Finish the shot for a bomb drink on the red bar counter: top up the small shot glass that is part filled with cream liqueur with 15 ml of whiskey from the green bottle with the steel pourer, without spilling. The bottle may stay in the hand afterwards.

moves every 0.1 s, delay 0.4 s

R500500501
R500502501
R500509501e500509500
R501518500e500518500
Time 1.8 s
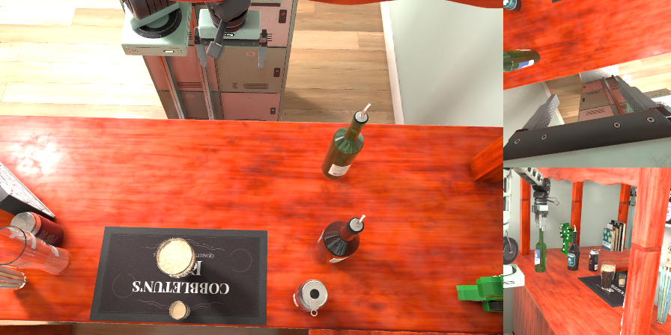C569 R487672375500600500400500504110e436586438

R500525500e500524499
R500526501e501523499
R500524501e501522500
R501519501e500522501
R501512501e498519502
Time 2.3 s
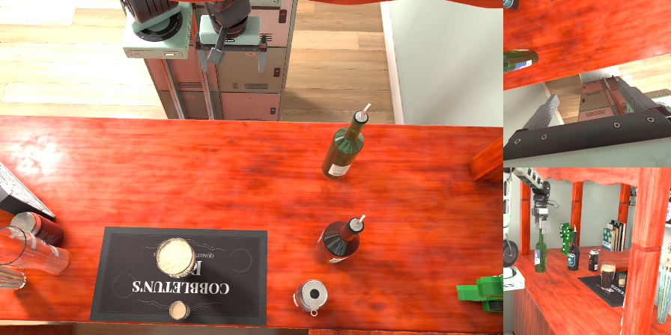C569 R487677375500600500400500504110e436589437

hold
hold
hold
hold
hold
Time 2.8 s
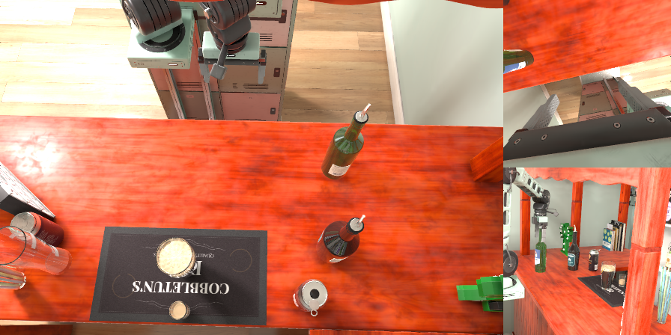C569 R487687375500600500400500504110e436601437

R509503501496499499500
R519506502491498499500
R528509504486497498500
R534511504483496498500
R538513504482496497500
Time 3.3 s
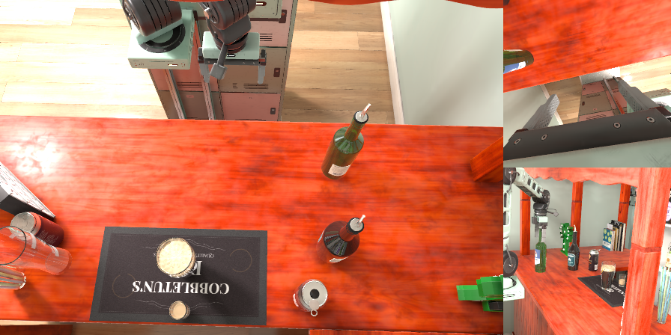C569 R487687375500600500400500504110e436601438

R540514505482496497500
R540515505481496497500
R541515505481495497500
R541516504481495497500
R540516504481496497500
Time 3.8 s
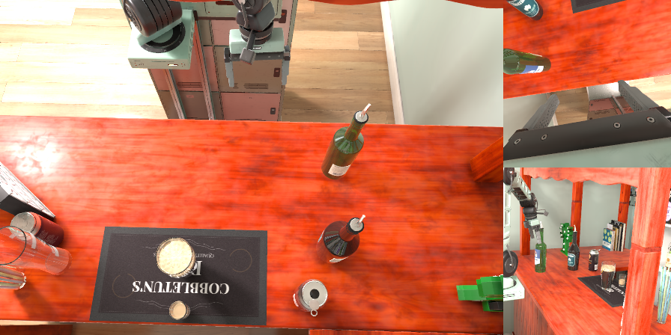C569 R503693376504597474400503497110e438601438

R539517503481496496500
R538517502481496496500
R536518501481495497500
R534518500481495497500
R531519499481496496500
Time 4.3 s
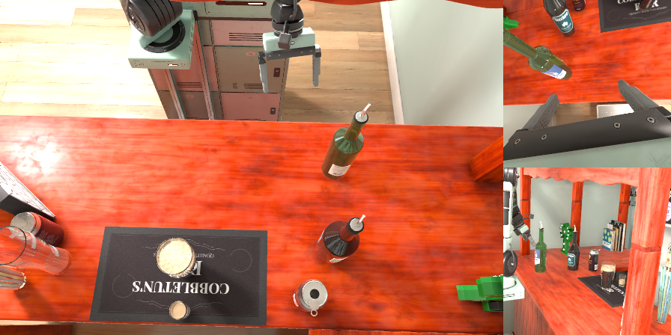C569 R523701378511583445401505488110e448603431

R529520498481496496500
R526521497481495497500
R523522496481495497500
R518522495482496497500
R513521495483496497500e541533492
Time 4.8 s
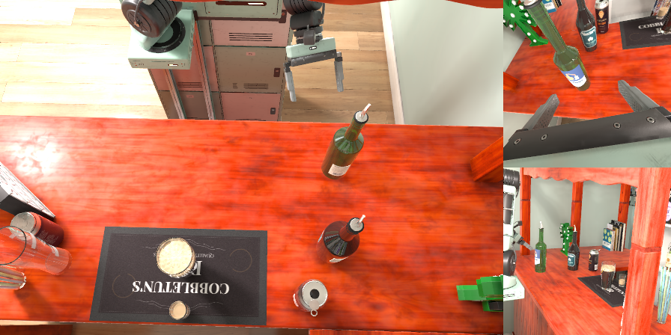C569 R540711378519561423402505479110e470610423

R508518495486496497500e532531488
R505515496489497498500e525526489
R503508497493499499500e514516495
R501503499
hold
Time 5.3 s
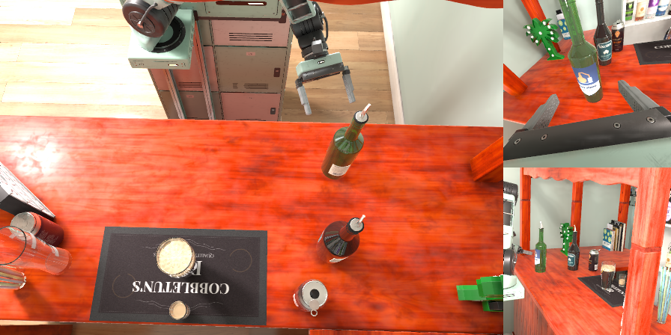C569 R550722375528534410404501471110e493625419

hold
hold
hold
R504505487
R509510473
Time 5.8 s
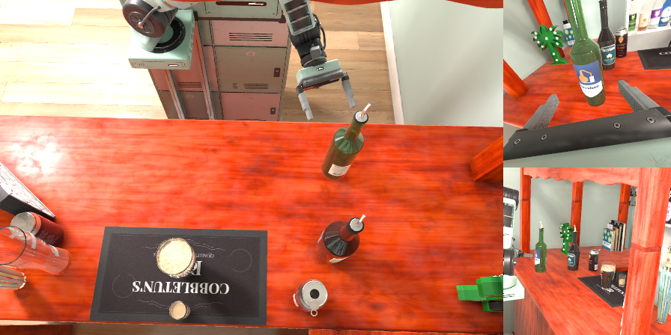C569 R551725374530526408405500469110e500632416

R512514461
R514514458
R513514459
R512512464
R510509471
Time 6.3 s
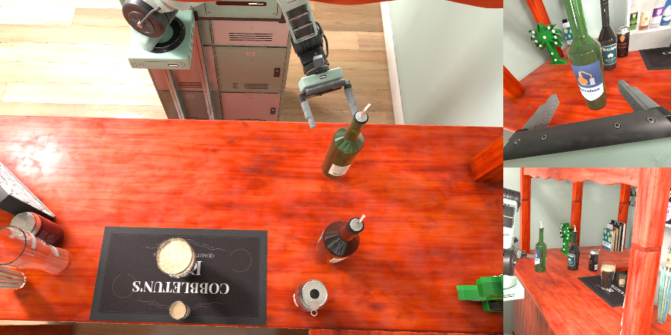C569 R553727367529526408405500470110e501634413

R508507477500499500460
R505504484500499500460
R503502491500500500460
R502500496
R500500499500500500460
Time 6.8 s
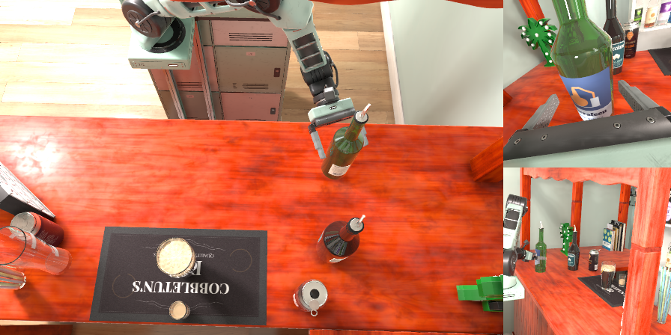C569 R559734349529526408405500470110e503642404

R500500501500500500460
R500500501500500500490
R500500501500500500490
R500500501500500500490
hold
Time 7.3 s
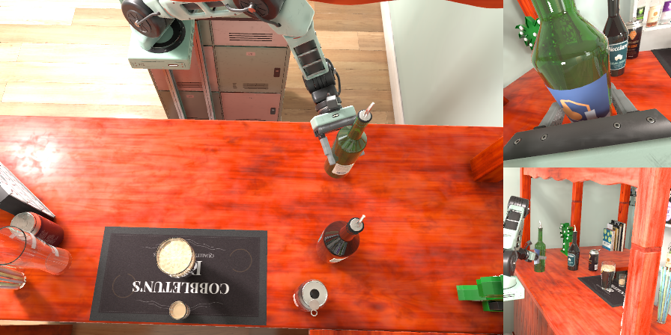C569 R560735345530526408405500469071e503644401

hold
hold
hold
R500489501
R500478501
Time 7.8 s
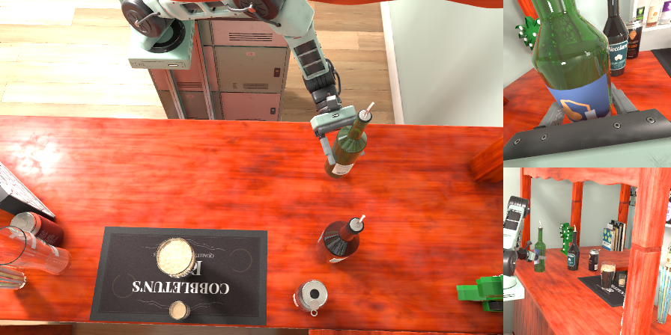C569 R560735345529526408405500469071e503644401

R500466501
R499465501
R500475501
R500488501
hold
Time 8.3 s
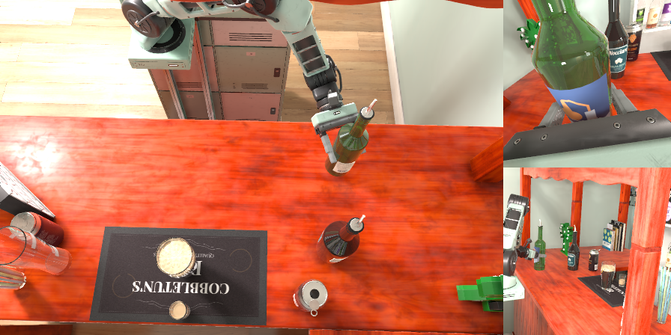C569 R560730345529526408405500469071e501642402

hold
hold
hold
hold
R499498501
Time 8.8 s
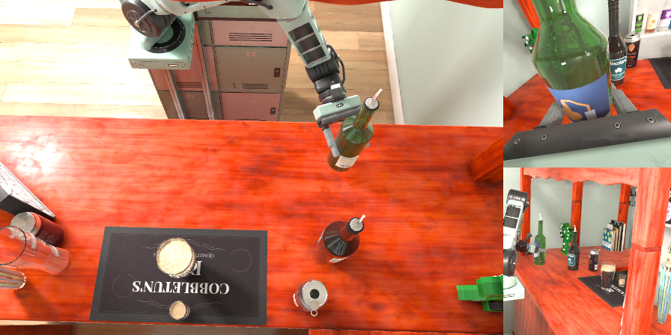C569 R560722345529526408405500469071e497635404

hold
hold
hold
R488498498499501503500
R475499494499503507500
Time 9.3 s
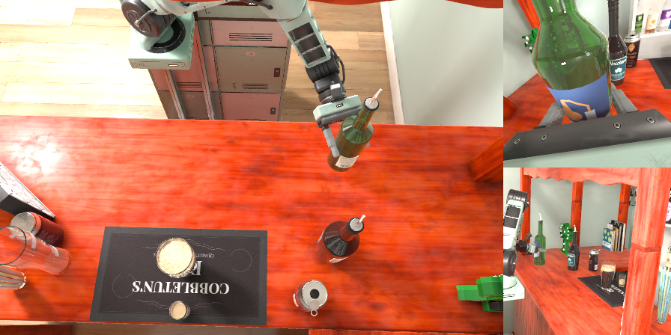C569 R560722345529526408405500469071e497635404

R460497489499505511500
R452495488499507513500
R444494485499509514500
R441493485500510514500
R438492484500510513500
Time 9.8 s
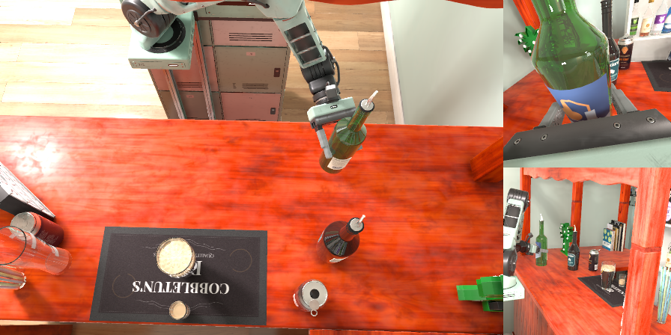C569 R554722343526527407404493472071e496634404

R439492484500510512500
R439493483501510511500e483487500
R439492483501510510500
R439492484501510509500
R440493484501509509500
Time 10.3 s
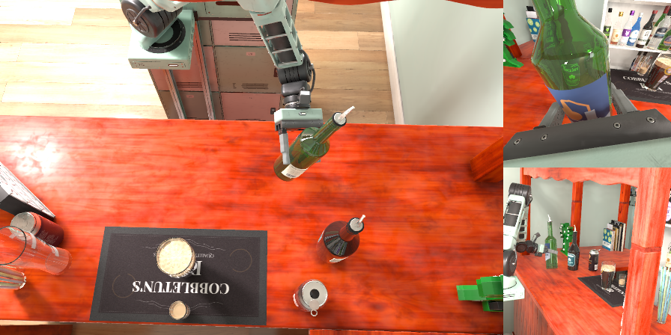C569 R525720336504531405405471486071e487626403

R440493483502509509500
R440493483502509509500
R440493483503510509500
R441494483503510509500
R440494482503510509500
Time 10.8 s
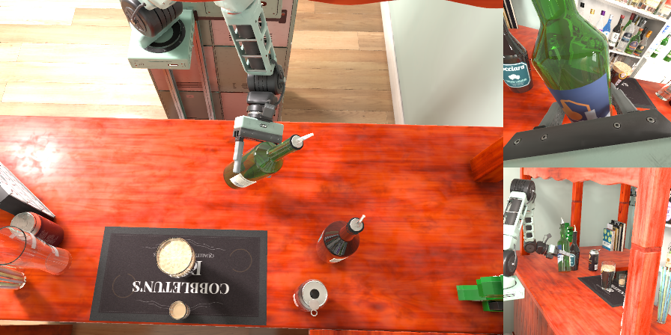C569 R494717327483532407411455500071e477620402

R441494481503510510500
R441496481504511510500
R442497481504511509500
R441498481505510509500
R442499480505510510500
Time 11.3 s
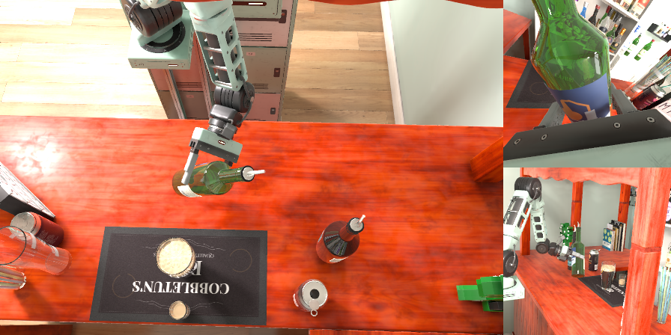C569 R464715318463533413420441512071e468617399

R443501478506511510500e495511480
R444504477507511510500
R447507476508510511500
R449511475509509512500
R454520473511508513500
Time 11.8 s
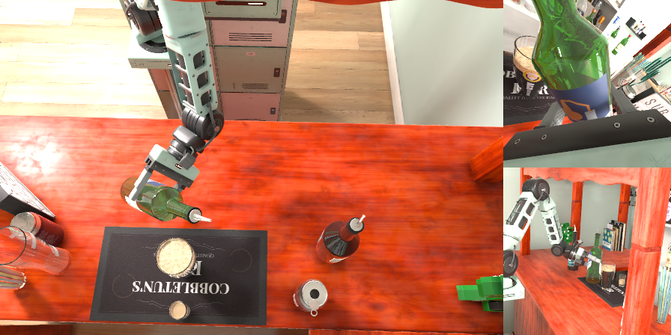C569 R434715308442532425434427519071e461619391

R461527472512506514500
R475535474511502513500
R488537479510497512500
R500535486508494509500
R505527491506494507500
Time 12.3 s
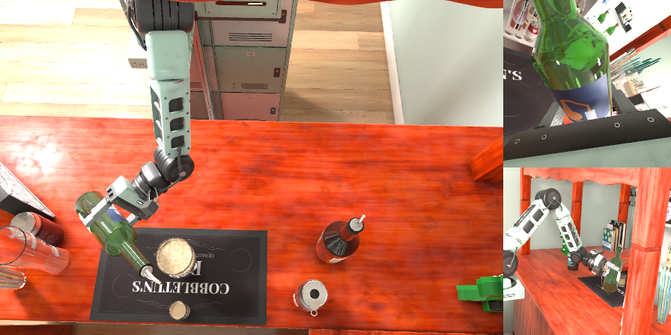C569 R408722295425530441454413515071e459630376

R506516496503496504500
hold
hold
hold
hold
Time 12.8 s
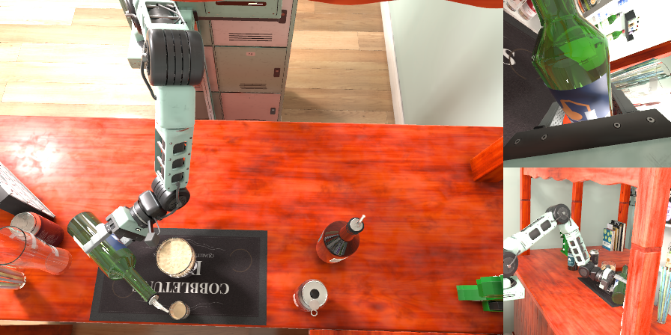C569 R403739286423526442469405499071e462649362

hold
R501497501
hold
hold
hold
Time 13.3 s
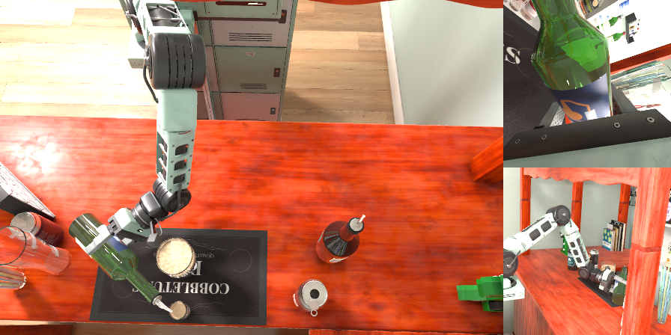C569 R404740286423525441470405498071e462650361

R499503506504500505500
R497505509508500510500
R498494508511500514500
R499476504512500515500
R501464500512500515500
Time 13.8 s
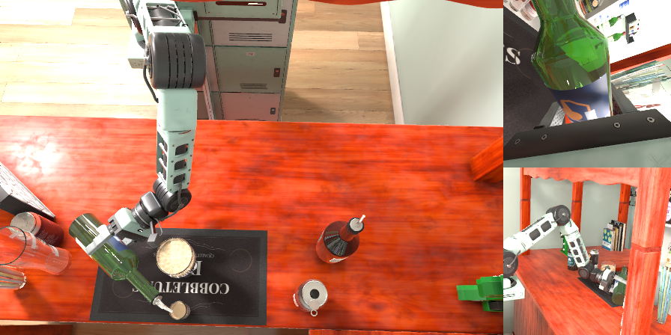C569 R404739286423525441470405498071e462650361

R503462499512500515500
R505465497510500513500
R505471497508500511500
R504481498504500506500
hold
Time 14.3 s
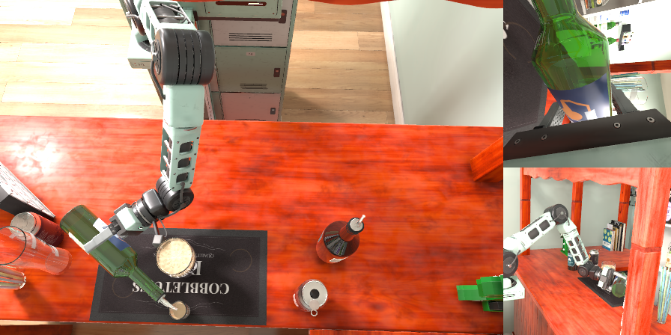C569 R403732288418518445494403478071e466650363

R500497501500500500500
hold
hold
hold
hold
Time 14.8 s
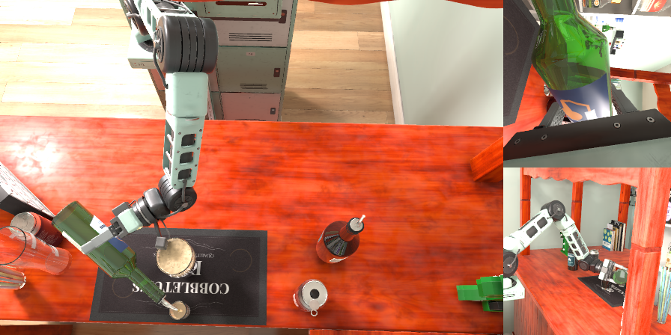C569 R405722287416513447506406468071e467646366

hold
hold
hold
hold
hold
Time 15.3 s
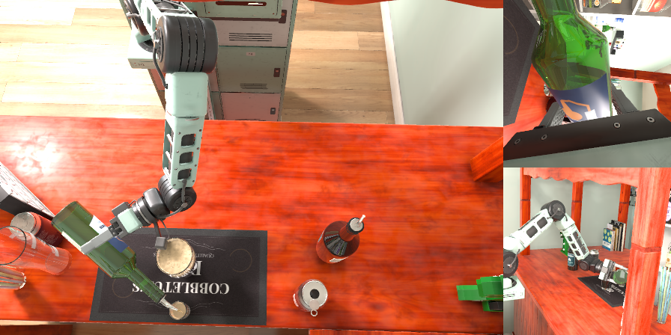C569 R404722287416513447506406467071e467646366

hold
hold
hold
hold
hold
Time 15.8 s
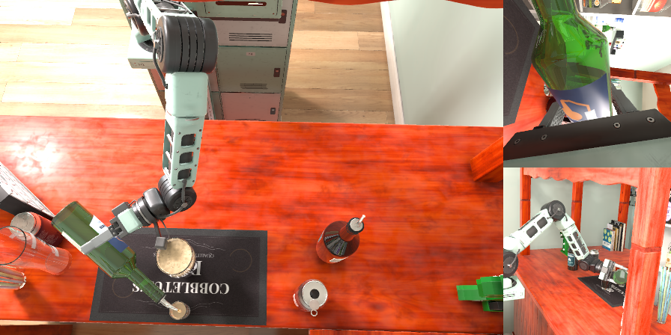C569 R404722287416513447506406468071e467646366

hold
hold
hold
hold
hold
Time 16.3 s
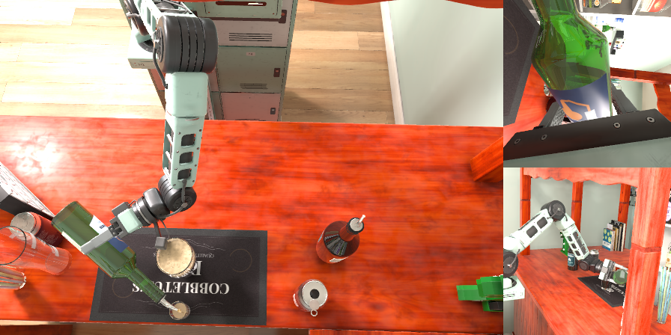C569 R404722287416513447506406468071e467646366

hold
hold
hold
R498514503494500494500
R496530505489500488500
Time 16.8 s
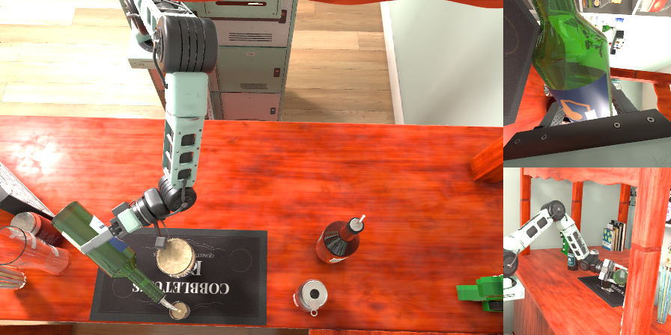C569 R404722287416513447506406468071e467646366

R495538506487500485500
R497533504487500484500
R500528502488500484500
R502519500487500484500
R504503499487500485500
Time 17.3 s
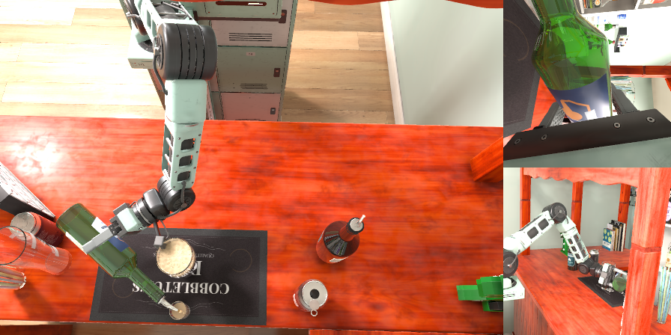C569 R403730288418516446496403477071e467648364

R505487498487500485500
R505476497488500485500
R505474497488500485500
R504473498487500485500
R503473499487500485500
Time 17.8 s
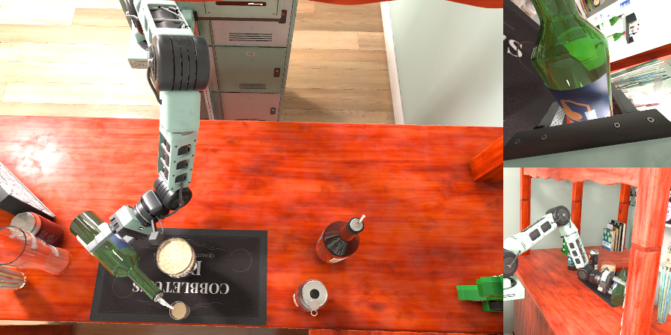C569 R404740287424525441469405499071e464652361

R503472499488500485500
R503472499488500486500
R502473499488500486500
R502473500487500486500
R501473500487500485500
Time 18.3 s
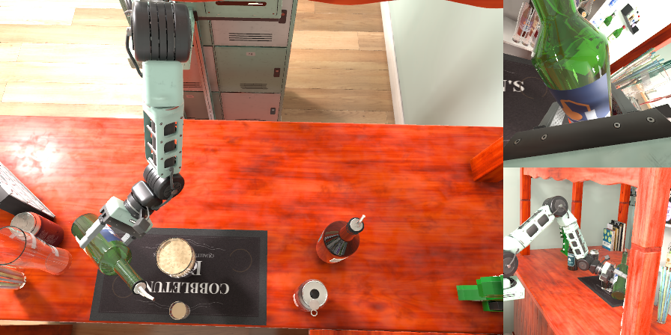C569 R405729286431531435447417518071e457638368

R502475500488500485500
R501476500488500485500
R502477500488500485500
R501478501487500485500
R501481501487500486500
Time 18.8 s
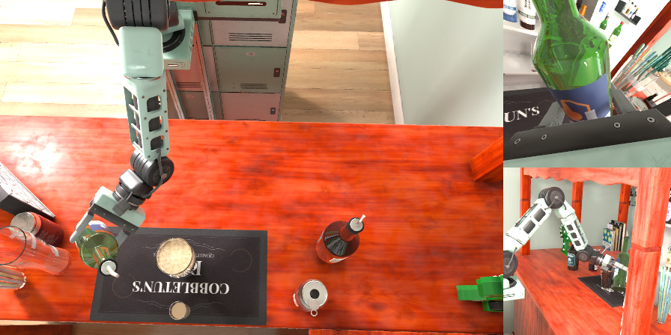C569 R406715285440533427426442535071e449627376

R501483501487500486500
R502486501488500486500
R501489501489500487500
R501492501491500489500
R501494501493500491500
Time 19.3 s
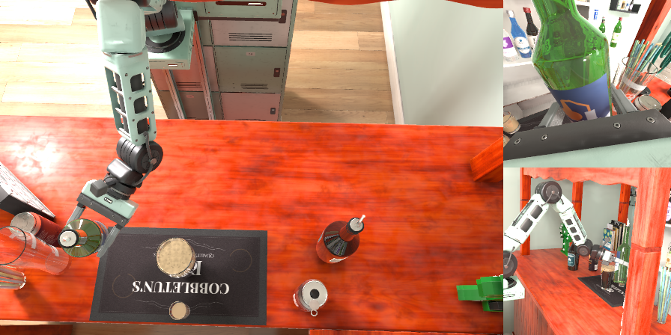C569 R407706285447531421416469544071e442620383

R501496501494500494500
R501497501497499497500
R501498501499500499500
hold
hold
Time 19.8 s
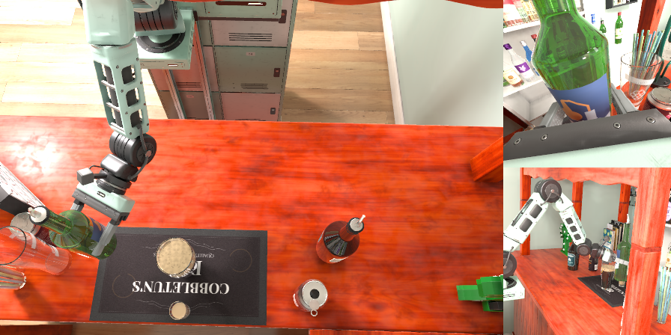C569 R407702285454527416412497547071e437618385

hold
hold
hold
R500498502
hold
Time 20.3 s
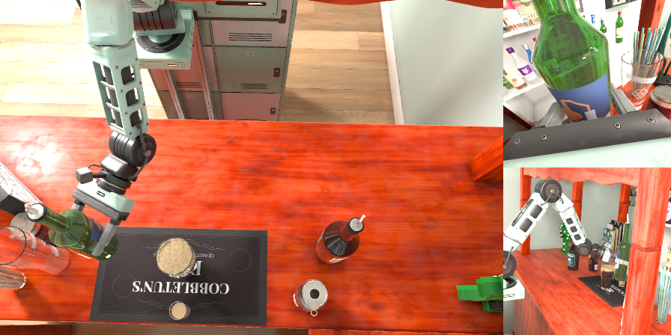C569 R407702284454526415412500547071e436618385

hold
hold
hold
hold
hold
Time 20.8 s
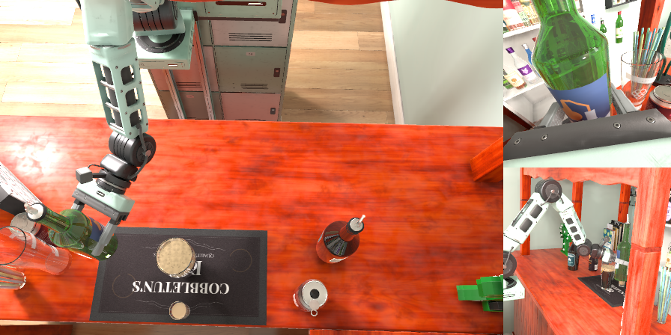C569 R407702284454526415412500547071e436618385

hold
hold
hold
hold
hold
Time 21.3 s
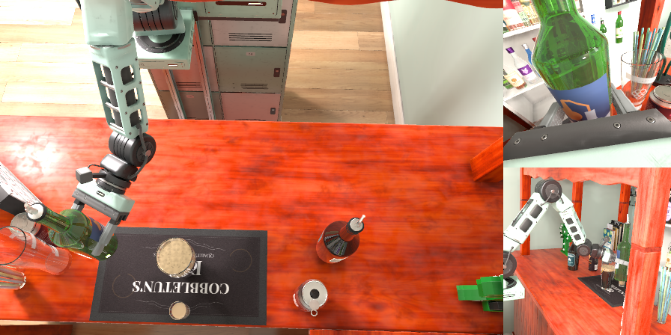C569 R407702284454526415412500547071e436618385

hold
hold
hold
hold
hold
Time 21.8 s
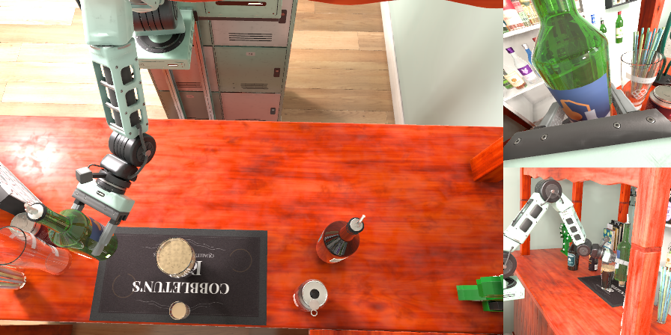C569 R407702284454526415412500547071e436618385

hold
hold
hold
hold
hold
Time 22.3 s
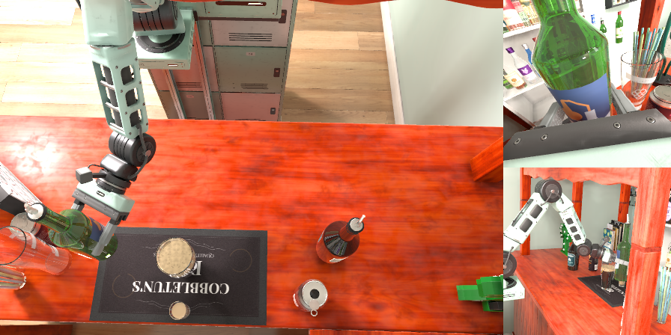C569 R407702284454526415412500547071e436618385

done
